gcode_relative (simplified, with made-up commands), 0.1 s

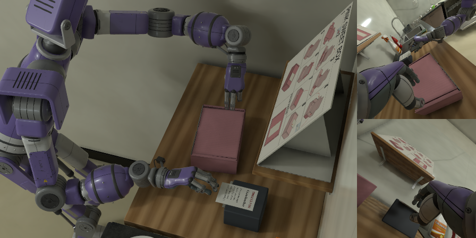R 580 -235 919, 85 -17 -50, 49 -10 87, 23, tips 15 27 124, 24 65 126, 6 67 126, -10 40 65. L 615 95 973, 0 0 -100, -2 100 0, 41, tips 15 -19 124, 24 -75 125, 6 -75 125, -10 -40 66. Base. Camera 665 -1230 2304, -12 67 -73, 99 13 -4

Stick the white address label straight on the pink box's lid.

T1 G91 G1 X4.3 Y-0.7 Z0.0 A0.0 B0.0 C0.0 S26.1
T2 G91 G1 X0.0 Y0.0 Z0.0 A0.0 B0.0 C0.0 S41.4
